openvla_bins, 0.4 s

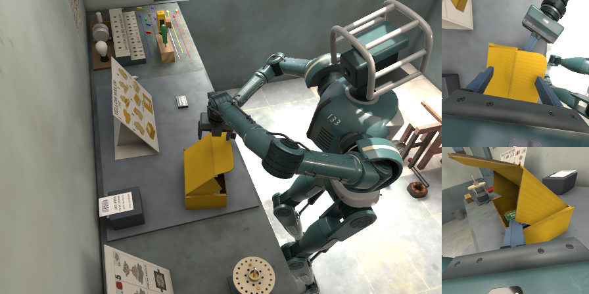R -15 8 1405, -28 83 -48, -96 -22 17, 0. L -25 -38 1268, -12 45 88, 99 4 11, 88. Base. Camera 1148, 2 -67 -74

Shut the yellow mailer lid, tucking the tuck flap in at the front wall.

128 128 128 128 128 128 0 134 142 143 128 128 127 204 128 128 128
